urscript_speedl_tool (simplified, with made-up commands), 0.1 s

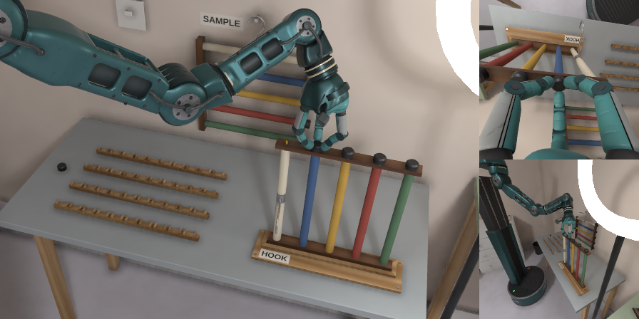R 177 688 882, 0 100 1, -78 -1 63, 18, tips 0 -18 152, 15 9 151, -15 8 152. Base. Camera 1759, 1 64 76, 100 -2 0

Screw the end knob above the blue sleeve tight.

speedl(in_tool([0.005, -0.002, 0.000, 0.02, 0.07, 1.95]), a=5)
rq_move(249)
set_thumb([0.000, 0.000, 0.000])
set_index([0.000, 0.000, 0.000])
set_middle([0.000, 0.000, 0.000])
set_base([0.000, 0.000, 0.00])
